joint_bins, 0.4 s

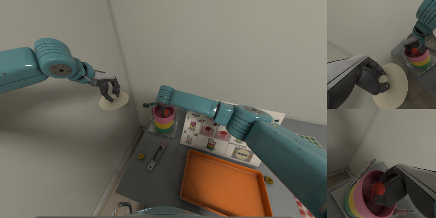R joints 73 8 -80 77 32 -78 71, 571 4 159, -1 -1 -100, 100 -2 -1, 36, tips 11 21 123, 22 71 125, 4 72 125. L joints 103 58 -89 117 70 -69 48, 499 217 328, 0 0 -100, -97 26 0, 20, tips 16 -28 124, 22 -63 125, 4 -63 125. Torso joints 351. Base. Head 0 46. Camera 132 0 629, 70 0 -72, 0 -100 0

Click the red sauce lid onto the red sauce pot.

130 129 130 132 129 124 128 58 127 120 130 128 133 129 128 131 129 128 128 128 129 128 128 128 14 128 128 128 128 128 128 128 128 128 128 128 128 128 128 128
